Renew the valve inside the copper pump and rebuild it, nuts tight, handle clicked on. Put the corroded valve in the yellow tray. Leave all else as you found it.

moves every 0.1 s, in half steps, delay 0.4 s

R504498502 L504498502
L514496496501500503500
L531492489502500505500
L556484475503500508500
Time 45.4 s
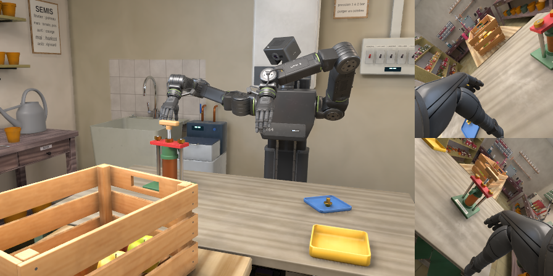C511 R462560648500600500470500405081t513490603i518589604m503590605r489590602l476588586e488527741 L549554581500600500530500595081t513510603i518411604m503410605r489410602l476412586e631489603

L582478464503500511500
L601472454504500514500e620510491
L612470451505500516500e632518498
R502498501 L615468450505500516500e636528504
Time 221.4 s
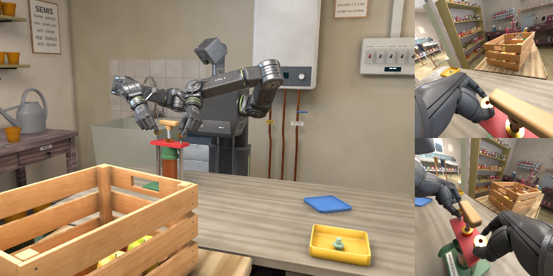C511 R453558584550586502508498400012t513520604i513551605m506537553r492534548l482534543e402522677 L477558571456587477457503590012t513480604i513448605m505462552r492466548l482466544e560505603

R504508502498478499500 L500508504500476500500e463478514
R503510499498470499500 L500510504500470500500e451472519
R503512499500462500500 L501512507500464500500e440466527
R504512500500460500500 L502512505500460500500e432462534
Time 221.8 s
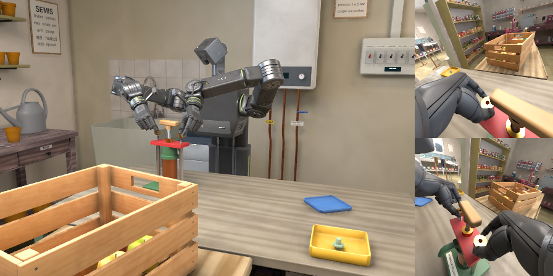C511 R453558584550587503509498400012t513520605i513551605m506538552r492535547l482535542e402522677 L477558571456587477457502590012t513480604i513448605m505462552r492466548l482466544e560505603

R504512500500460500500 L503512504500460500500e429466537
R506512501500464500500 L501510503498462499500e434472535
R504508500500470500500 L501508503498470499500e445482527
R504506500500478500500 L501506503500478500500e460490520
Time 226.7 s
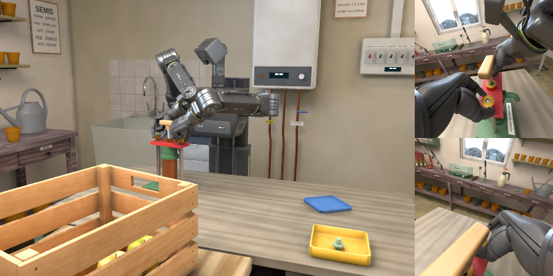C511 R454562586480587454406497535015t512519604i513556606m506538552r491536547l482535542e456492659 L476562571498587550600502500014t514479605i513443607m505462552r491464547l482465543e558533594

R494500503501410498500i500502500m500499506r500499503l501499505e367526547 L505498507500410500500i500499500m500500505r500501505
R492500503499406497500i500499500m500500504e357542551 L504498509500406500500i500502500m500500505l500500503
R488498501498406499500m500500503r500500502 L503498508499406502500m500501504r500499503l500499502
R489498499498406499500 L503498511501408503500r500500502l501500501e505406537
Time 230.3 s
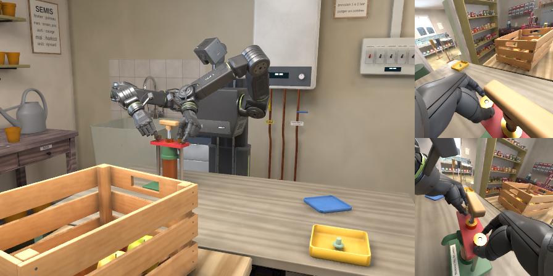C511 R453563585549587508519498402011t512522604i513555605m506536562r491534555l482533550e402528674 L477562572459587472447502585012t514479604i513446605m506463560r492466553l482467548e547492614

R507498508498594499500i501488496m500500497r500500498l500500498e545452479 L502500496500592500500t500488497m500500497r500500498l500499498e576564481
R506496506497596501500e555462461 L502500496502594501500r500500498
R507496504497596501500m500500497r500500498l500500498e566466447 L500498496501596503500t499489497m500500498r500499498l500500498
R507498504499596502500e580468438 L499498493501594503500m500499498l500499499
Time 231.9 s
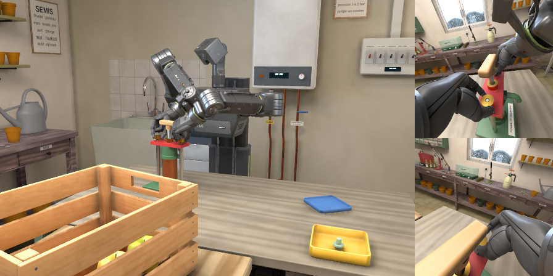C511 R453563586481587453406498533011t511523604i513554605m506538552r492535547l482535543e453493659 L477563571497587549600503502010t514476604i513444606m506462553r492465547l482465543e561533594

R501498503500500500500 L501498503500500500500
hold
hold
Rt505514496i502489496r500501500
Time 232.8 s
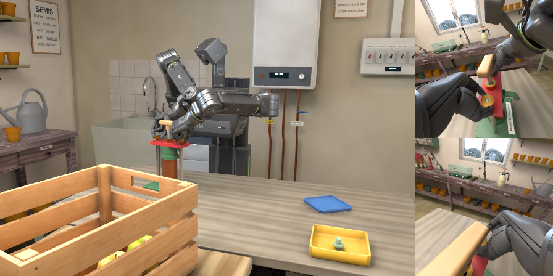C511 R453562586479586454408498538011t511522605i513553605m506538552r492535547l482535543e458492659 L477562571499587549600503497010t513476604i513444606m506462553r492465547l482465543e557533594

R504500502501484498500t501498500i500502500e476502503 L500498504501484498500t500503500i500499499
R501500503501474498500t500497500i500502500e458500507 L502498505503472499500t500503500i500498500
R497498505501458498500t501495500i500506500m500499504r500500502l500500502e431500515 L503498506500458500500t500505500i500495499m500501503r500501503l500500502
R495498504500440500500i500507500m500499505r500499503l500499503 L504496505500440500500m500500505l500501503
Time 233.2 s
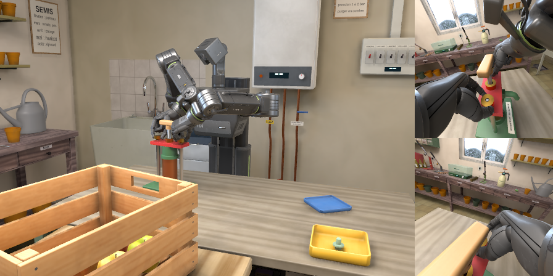C511 R453562586479586454407497538013t511521605i513555606m506538552r492535547l482535543e458493659 L477563571499587549600503497012t513476604i513442606m506462553r492465547l482465543e557533594

R494498503500424500500t501498500i500505500r500499506l500498505e408492542 L504498505500424500500i500497500m500500505r500502504l500502505
R494500503500414500500i500501500m499500505e379512545 L505496507500414500500t499502500i499500500m500500505r500501505
R494498503500408500500m499500505l500500503e357538549 L505498507500408500500m500500504l500500503
R490498502498406499500r500500503l501500503e351558550 L504496509499406502500m500501504l500500501
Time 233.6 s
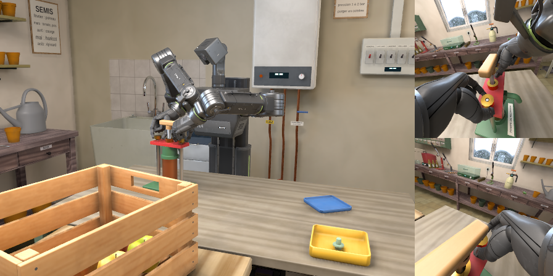C511 R454563586486587452403498524018t511518604i513558605m506538553r492535548l482535543e451492660 L477563571493587549599502512016t513480604i513440606m506463553r492465548l482465543e563532594

R488498501498406499500m500500503 L502498510499406502500r500499502l501500502
R491498500498408499500 L503498511501408503500e497414532
R494498499498408499500 L503498511502408501500e477436522
R495500497501406498500 L503496508499406502500e460456511
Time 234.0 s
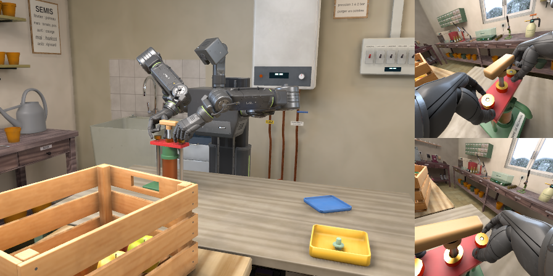C511 R454563586509587452403497476022t512516604i513563605m505537560r492534553l482533548e432493668 L477563571471587540582501557020t513483604i512438605m506463560r492467553l482467548e577525598

R496500495501406498500 L502494505497404501500
R495498493498406499500e443584509 L499496506497404501500
R496496491496406498500e444618491 L498498508500404500500e401464507
R493498492499406497500 L496498507500404500500e384456518
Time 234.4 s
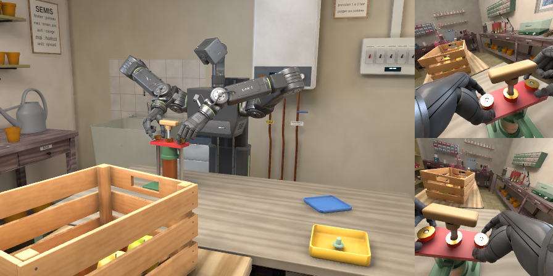C511 R453563586536587467436498424021t512516604i513563605m505537562r492534555l482533550e411503679 L477563572453587516534501594020t512483604i512438605m506464562r492466555l482467550e577508604

R497500494499406497500 L495498509500404500500e368444536
R502498496499410497500 L496498507499408497500e360440555
R505498498497418496500 L498498508499418497500e373452557
R505498498497434496500 L498498508499434497500e398474548
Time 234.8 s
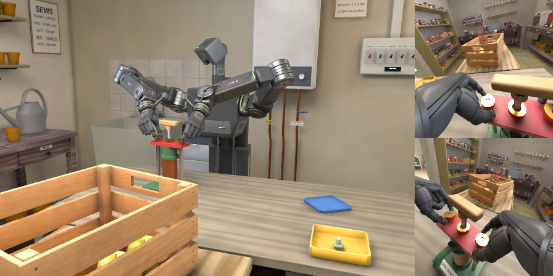C511 R454563585547587488479498402021t512516604i513563605m505537562r492534555l482533550e404513680 L478563572451587491485502599020t512483604i512438605m506464562r492466555l482467550e568504605

R506498501499454497500 L499498506500454500500e430490531
L500498504500474500500
hold
R504498502499498502500 L503498504
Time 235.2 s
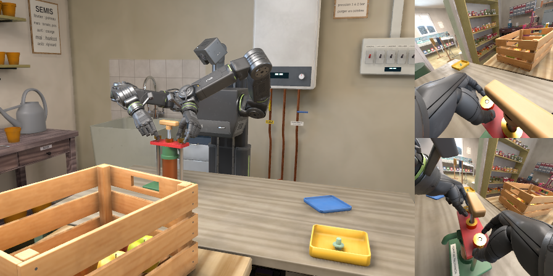C511 R453563585547587515532498405021t512516604i513563605m505537562r492534555l482533550e403530672 L477563572462587467437502577020t512483604i512438605m506464562r492466555l482467550e546494612

hold
hold
R502500501500500500500
Rt501505500i500495500 Lt500496500i500505500
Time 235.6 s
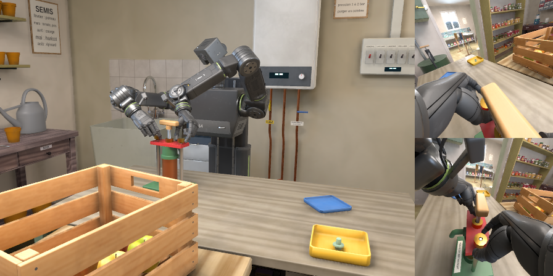C511 R453562585545586524551498414021t512516604i513563605m505537562r492534555l482533550e407533667 L477562572470587460422502562020t512483604i512438605m506464562r492466555l482467550e538492617

L502500501500502500500
R502498501500502500500t501505500i500494500 Li500505500
Rt500504500i500494500 L504498502500502500500t500497500i500505500
R502498501500504500500t500504500i500494500 L504498502500504500500t500502500i500505500
R501498503500506500500t500501500i500498500 L502498501500506500500t500498500i501503500
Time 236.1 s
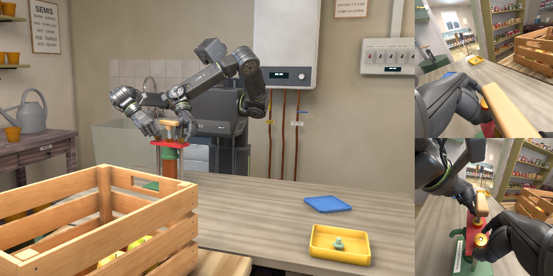C511 R453563585544587524551498414020t512517604i513562606m505537562r492534555l482533550e407533667 L477562572470587460422502562019t512483604i512439605m506464562r492466555l482467550e538492617

R503498504500514500500t500506498i501494498m500500499r500500499l500500499 L502500501500514500500t501493499i502507498m500500499r500500499l500500499
R502500505500524500500t501511497i502489496m500500497r500500497l500500498 L502498501500524500500t501487497i502512496m500500497r500500497l500500498
R500500504499540502500t501514496i502486495 L504498500500540500500i502512496
R499498506499558502500m500500497l501500498 L505498498500558500500t501487497i501513496m500500497l500500498
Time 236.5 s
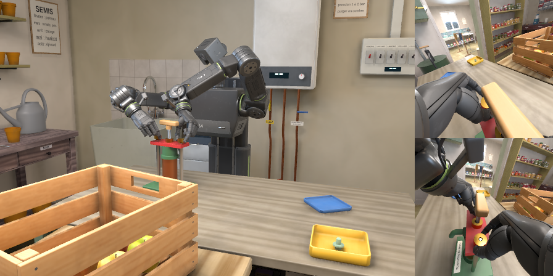C511 R453562585545586523550498413013t513521605i513556606m505537562r492534555l482533550e407533667 L477562572470587460423502563014t513480604i512443606m506464562r492466555l482467550e538492616

R501498507499574502500m500500497r500500498l501500498e478436554 L506498497500574500500m500500497r500500498l501500498e598520464
R503498508500586500500t501513497r500500498 L505498496500586500500r499500498e626556442
R503498508499590497500m500500497r500500498l500500498 L505498496499592502500m500500497r499500498l500500498e634578439
R504498509501592498500i502488497r499500498l500500498e530396525 L506498494499592502500
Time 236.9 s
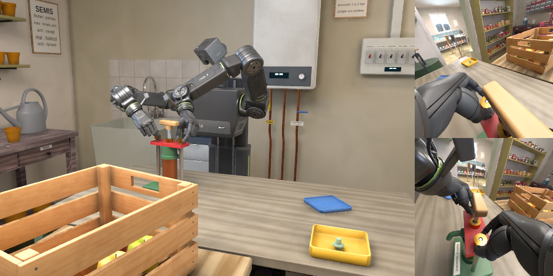C511 R453563585547587517538498408011t513522604i513555605m505537560r492534553l482533549e404532671 L477563572465587465432502573011t513478604i513445605m506464560r492466553l482467548e542492615

R504500509501592498500e537422504 L504498493499592502500t500489497m500500497r500500498l500500498e604568471
R504498509500594500500t503513497m500500498r500500498l500500498e541446483 L501500494502592501500e584566479
R505498507497596501500e549458467 L501500494502594501500
R506498506497596501500e561464453 L501500494502594501500i502513496m500499499r500499498l500499499
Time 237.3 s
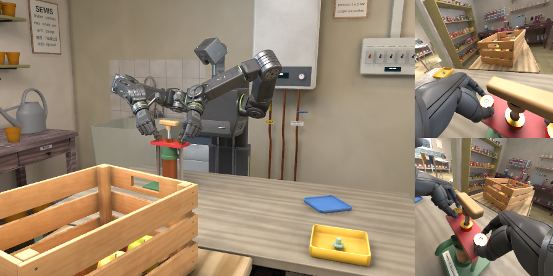C511 R453563585549587494491498400011t512522604i513554605m505537557r492534551l483533547e402517680 L477563572453587485473502596011t513477604i513445605m506464557r492466551l483467546e561498608

R507498504497596501500i501486496m500501498r500501499l500501499e573468439 L498498495499594502500
R509498505500596500500e592464433 L497498494501594503500
R510498503502598501500e604468431 L496498495501596503500
R510500503502598501500e628462434 L495498497503596504500
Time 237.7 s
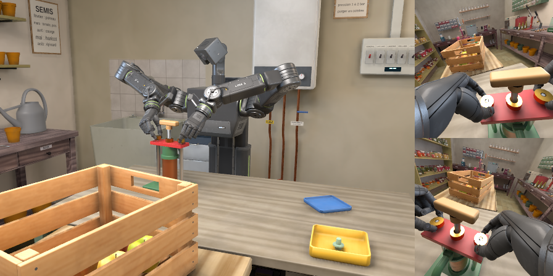C511 R453563586539587469440499420010t512523604i514555606m505537555r492534549l482533544e409505679 L477563572453587513528501596010t514477604i513445605m506464554r492466549l482467544e577509603

R510500503502596501500t504513497r499501499l500501499e646460442 L495498502503596504500
R510500503502592501500e645472448 L494498503503592504500
R508500502502582501500e634488456 L495498504503582504500
R508500502502566501500e614500465 L495498504504566502500
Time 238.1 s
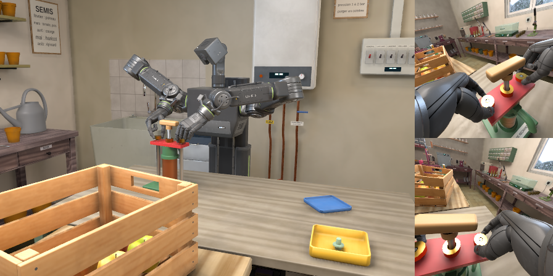C511 R453563586517586452407498464011t512523604i513555605m505538553r492535548l482534543e423499669 L477563571467588535575501567011t514477604i513445605m506463553r492465548l482466544e579522599

R506498501500548500500e589504477 L497498505502548501500t498491497r500499499l500499499
R506498501500528500500
L499498506500512500500
hold
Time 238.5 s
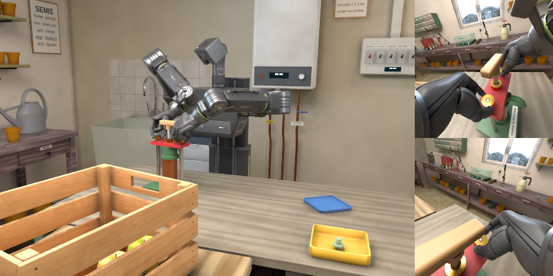C511 R453563586489587451402498518011t512522605i513554605m505538553r491535547l482535543e446493661 L477563571489587548598502518010t514476604i512444605m506463553r492465548l482466544e565532594

hold
hold
Rt503508498i501493498 Lt500495499i502509498
R504500502501498498500t500501500i500499500 L500498504501498498500t500499500i500502500
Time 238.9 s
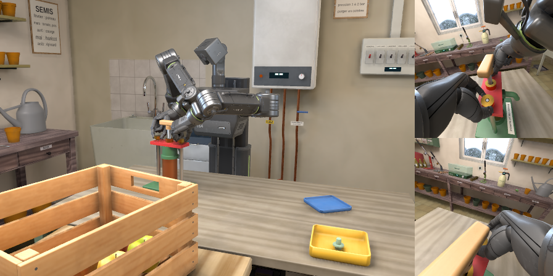C511 R453562586479586454408498538011t512522605i513554605m505538553r491535547l482535543e458493659 L476563571499587550600503497010t512476604i512444605m506463553r492465547l482465543e557533594

R504500502501494498500t500499500i500501500 L500498504501494498500t500501500i500499500
R503500504501490498500t500498500i500501500e484502501 L502498505501490498500t500502500i500499500
R503500504503480499500t500498500i500501500e469500504 L503498504500480500500t500502500i500498500
R500500504502466501500t500497500i500502500e447500510 L503498504500466500500t500503500i500498500
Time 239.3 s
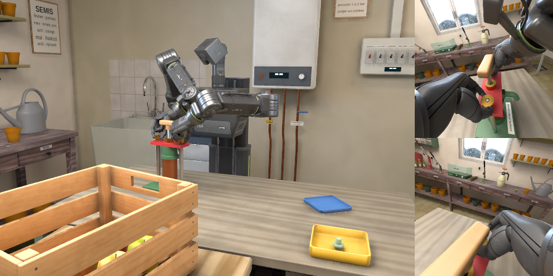C511 R453562586478586454408497539012t512522605i513554605m505538553r491535547l482535543e458493659 L476563571499587550600503497010t512476604i513444605m506463553r492465547l482465543e556533594

R498500504500448500500t500495500i500506500m500499503r500500501l500499502e427496523 L503498504500448500500t500503500i500497500e569482507
R495500504500432500500t501496500i501506499m500499506r500499503e410496534 L504498505500432500500
R494500503501418498500m500498506l501498505e393500543 L506498506500418500500t500502500m500500502r500500501l500500501
R494498503501410498500i500501500m500499506r500499506l500500503e367526547 L505498507500410500500t500502501i500499500m500500505r500501503l500501503
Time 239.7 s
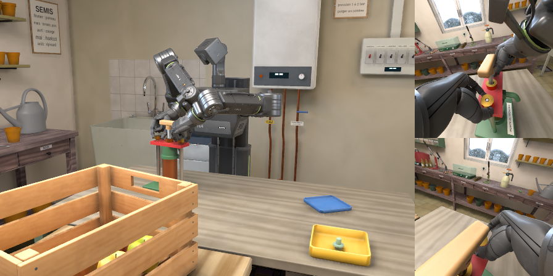C511 R454562586482587453405498531015t512520605i512557606m505538553r491535547l482535543e455492659 L477563571496587550600502505014t512478604i512441605m506463553r492465547l482465543e559533594

R492498503498406499500m500500504l500500502e357542551 L504498509500406500500t500502501m500501506r500503504l501503504
R490498502498406499500l500500501 L504498509499406502500t500502501m499501506r500501505l500501503
R489498499498408499500m500500502r500500502l500500501 L504496509499410502500m499500504e501396541
R494498499498410499500m500500501 L505498512500412500500r500500502l500500501e489434526
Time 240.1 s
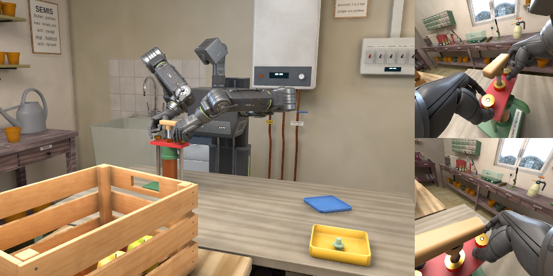C511 R454563586503587451401497490021t513516605i513563605m505536558r491534550l482533546e441491664 L477563571477587544589502545018t512481604i512439605m506463554r492465547l481465543e572528596

R495498497500410500500r500500501l501500501 L503498511502410501500m500500502r500500502l500500501e474464511
R495500497500408500500l501500501e435556533 L502496505499406502500t501500500l500500501
R494500494501408498500 L500496504499404502500m500500501r500500502l500500501
R494498494499408497500l500500501 L497496505497406501500r500500502l501501503
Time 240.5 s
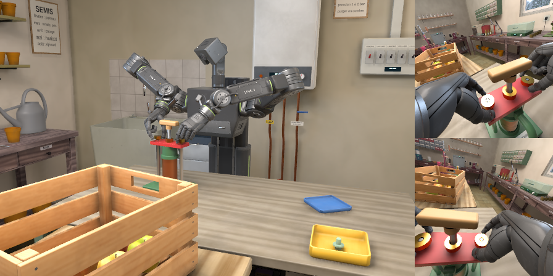C511 R453563586529587460421498439021t513516605i513563606m505536562r491534554l481533548e419498674 L477563571457587525553502585020t512483605i512438605m505464561r492466553l481466547e579512603

R495496493497408496500 L496496507498406499500e399464508
R497496492497408496500 L498498508498406499500e382460517
R499498493499408497500 L498498508500406500500e371454534
R503498495499412497500 L497500510501410498500e367452550
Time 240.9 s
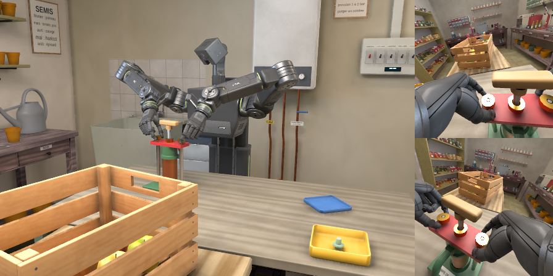C511 R453563586545587482464499407021t513516605i513563606m505536562r491534555l482533549e408506680 L478563572450587499501501600020t513483605i512438605m505464562r492466554l481467548e574506605

R505498498497424496500 L498498508501424498500e378458555
R507498499497440496500 L498498508499440497500e400470549
R506498501498460499500 L499496506498460499500e433486533
L500498504
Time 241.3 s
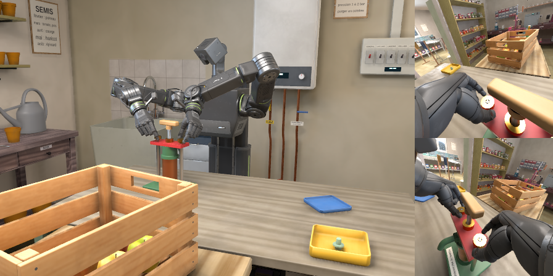C511 R453563585548587508518499402021t513516605i513563606m505536562r491534555l482533549e402524676 L477563572458586473448502586020t513483605i512438605m505464562r492466556l482468550e556499607

hold
hold
hold
Rt500502500i500498500l501499501 Lt500498500i500502500
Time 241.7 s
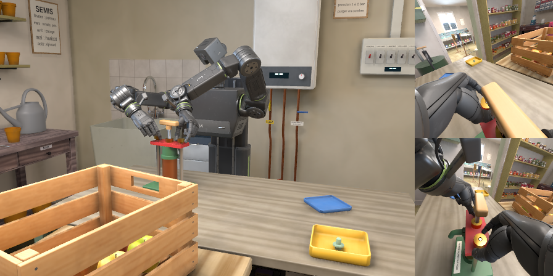C511 R453563585544586524551498414021t513516605i513563606m505536562r491534555l482533549e407532667 L477562572470586460422502563020t513483605i512438605m505464562r492466556l482468550e538492617

R501500503500502500500t500505500i500494500 Lt500494500i500506500
Rt500505500i500494500 L502500501502502501500
R502500501500504500500t500505500i500494500 L502500501500504500500t500494500i500506500
R502498501500506500500t500505500i500494500 L504498502500506500500t500500499i500506500
R502498501500510500500t500503499i500495499 L504498500500510500500t500495499i501505499
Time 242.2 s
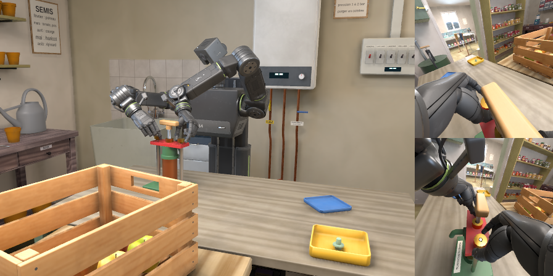C511 R453563585544587524551498414019t513517605i513561606m505536562r491534555l482533550e407532667 L477563572470587460422502562017t513482605i512439606m505464562r492466556l482468550e538492617

R503498504500520500500t500509498i501491497m500500498r500500499l500501499 L504498500500520500500t500490497i501509497m500500498r500500498l500499498
R502498505500532500500t501514496i502487495m500500497r500500497l500500498 L503500499500532500500t501484496i502513496m500500497l501500498
R501498507499550502500t501515496 L504498500500550500500t501483496r500500497e556494489
R501498507499568502500t502515496i502487496m500500497l501500498 L505498498500568500500m500500497l501500498e584508474
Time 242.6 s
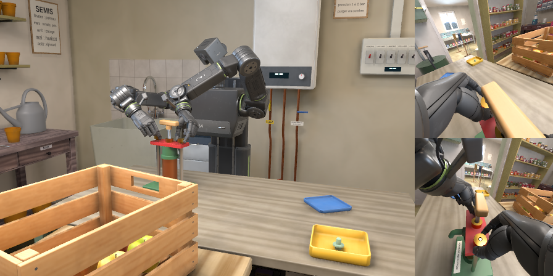C511 R453563585545586522548498412014t513520605i512557606m505536562r491534555l482532550e407532668 L477563572469587461424502565014t513481605i512443606m505464562r492466556l482468550e539492616

R503498508499582502500m500500497r500500498l501500498 L508498497500582500500t500485496i502512496m500500497r500500498l500500498e617540449
R504498509500590500500r500500498 L507498495502590501500t500487496i502513496r500500498l500500498e637576434
R506498510499590497500m500500497r500500498l500500498 L506498492501592503500m500500497r500500498l500500498e631580445
R506498510501590498500e544400512 L506498492499592502500e614576463
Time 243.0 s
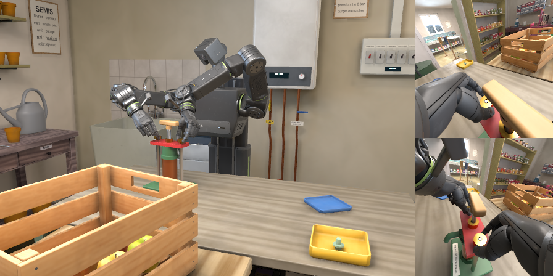C511 R453563585548587513529498404012t512521604i513555605m505536559r491534553l482533548e404530672 L477563572462587468439502579011t513478604i513445605m505464559r492466553l483467548e544491615

R506498510500592500500m500500498r500500498l500500498e545432492 L504498493499592502500m500500498r500500498l500500498e594570475
R505498507500594500500t503512497m500500498r500500498e545458474 L503500495500594500500m500500498r500500498
R506498506497596501500e556462457 L501498494501596503500
R507498504497596501500e570466444 L499498493501596503500
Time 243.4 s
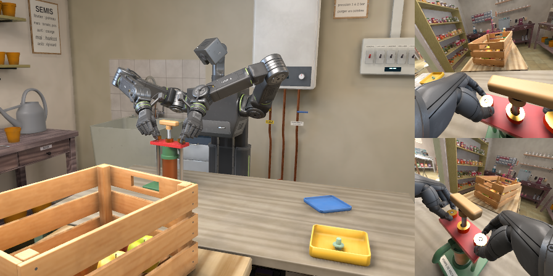C511 R453563585548587487477498403011t512522604i513554605m506537556r492534551l482533546e404513680 L477563572451587493487501599011t513477604i513445605m505463556r492467551l483467546e565500607

R509498505499598502500m500501499r500501499l500501499e584470436 L497498492500594504500t499489497m500499499r500499499l500499499
R509498505500598500500e601468433 L497498494500594504500
R510498503502598501500e609476431 L496498495500596504500
R510498503502596501500e623476434 L495498497501598503500
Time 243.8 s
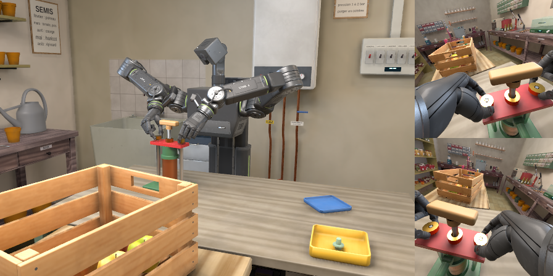C511 R453563586534587464429498430010t512523604i513555605m506537554r492533549l482533544e412503678 L477563572456587520542501591010t514476604i513444605m505463554r492467549l482467544e578510603

R510498503502594501500e635480442 L496498500501594503500t499487496r499499499l500499499
R508498502502588501500t504512497r500501499l500501499e639484451 L495498502503588504500
R508498502502574501500e626492463 L495498504503572504500
R506498501500556500500e604500474 L495498504502556501500t498489497r500499499l500499500
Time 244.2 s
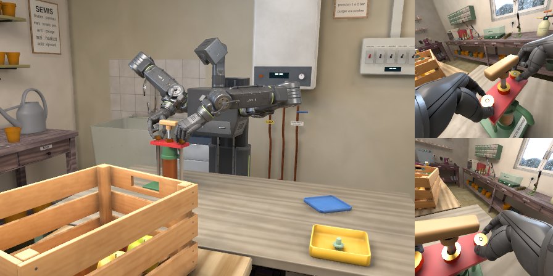C511 R453563586509586451402498479011t511523604i513555605m506538553r492534548l482534544e427497668 L477563571473587540584501554011t514477604i513445605m505463553r492466548l482466543e578524598

R506498501500534500500 L497498505500534500500
R505498503500518500500
hold
hold
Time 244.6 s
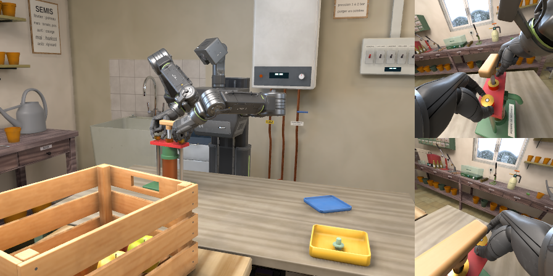C511 R453563586484587453404498528011t511522604i513554605m506538553r492535547l482535543e449493660 L477563571494587550600502507010t513476604i512444605m505462553r491465548l482465543e563532594

hold
Rt503507498i501493498r500501500 L501498503t500494499i501508498
R501498503500498500500t500501500i500499500r500501500 Lt500499500i500501500
R501498503500494500500t500499500i500501500r500499500 L501498503500496500500t500501500i500499500
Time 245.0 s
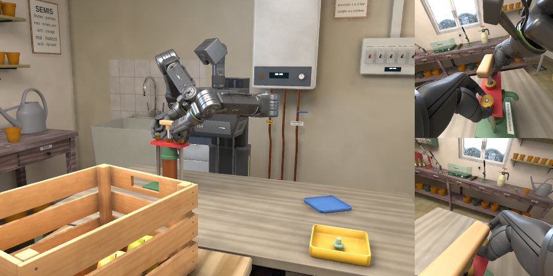C511 R453563586479586454408498539011t512523604i513554605m506538553r492535547l482535543e457493658 L476563571500587550600502497010t512476604i512444605m505462553r492464547l482465543e556533594

R501498503500488500500t500498500i500501500r500499500 L503498504500490500500t500501500i500498500
R500500504500478500500t500497500i500501500e469498506 L503498504500478500500t500502500i500498500
R498500504500468500500t500497500i500501500e447498510 L503498504500466500500t500503500i500498500e548488503
R496500503500448500500t500496500i501503500e425496522 L503498504500448500500t500505500i500496500m500501503r500501502l500501501
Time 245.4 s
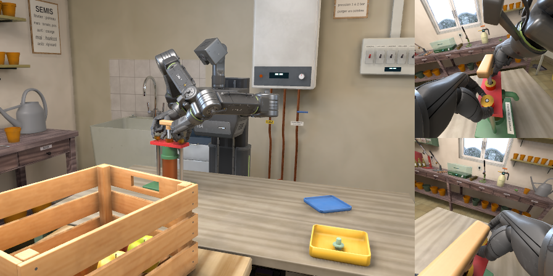C511 R454563586479587455408498538012t512522604i512556605m506538553r492536547l482535543e457493658 L476563571500587550600502497011t512477604i512443605m505462553r492464547l482465543e556533594

R494498503500432500500e410494534 L505500503500432500500m500500505r500502505l500502504
R494498503501418498500i501502499e393500545 L507500504500418500500t500503500m500500505r500500504l500501503
R494498503501410498500i500501500m500499502r500500502l500500501e367526547 L506498506498410499500m500500505r500500503l501502503
R492498503498406499500m500500505r500501504l500499504e358544550 L504496509498406499500m500500504r500500502l501501503
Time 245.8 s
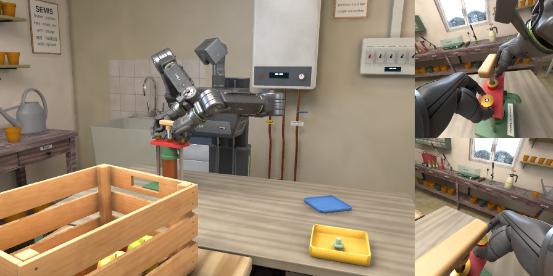C511 R454563586485587452403497525016t512519604i512559605m506538553r492535547l482535543e453492660 L477563571493587549599502511015t512479604i512440605m505463553r492464547l482465543e561533594

R490498502498406499500i499501500m500500505r500499505 L502496510499406502500t501501500m500500504l501501503
R488498501498408499500m500500505r500499503l501498503 L503496511501408503500m500500502r500500502l500500503e501396541
R491500500500410500500t501499500i500501500m500500505r499500502l501499503 L505498512501412503500r500500502e490430528
R495500497500410500500m500499504r500500502l501499503 L504498509500410500500m500500501e476462512
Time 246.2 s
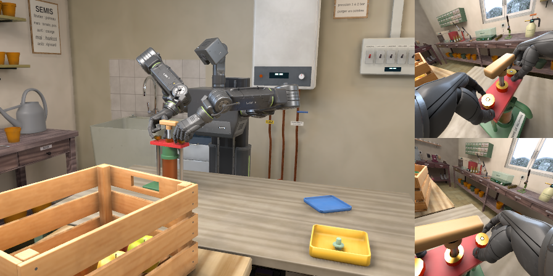C511 R454563586510587452403498476019t512517604i513561605m506537554r492535548l482535543e436492667 L477563571471587540582501557020t512483604i512437605m505463559r492465552l482467546e576526597

R496500495500408500500r500500502l500500502e435556533 L502496505499408502500e458474503
R497498494499408497500 L500496504497404501500r500500501
R494496494497408496500r500500502l500500501 L497496505497406501500
R495496493497410496500 L496496507498406499500e398464509
